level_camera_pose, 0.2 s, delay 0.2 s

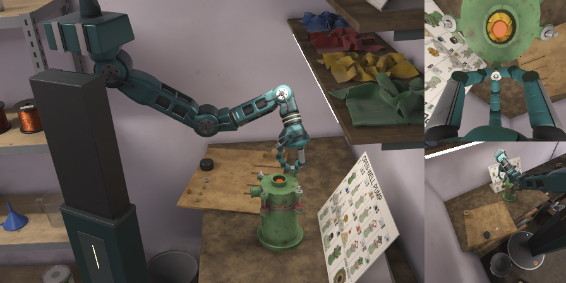R 208 798 1268, 0 100 1, -34 -1 94, 16, tips 0 -16 151, 15 9 151, -14 8 151. Base. Camera 1041, -4 47 88, 100 8 0
R552700567500600501466499594016t500500500i500500500m500500500 B500500500

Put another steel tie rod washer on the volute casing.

R552702567500600501466499594002t500507497i492495496m509495496
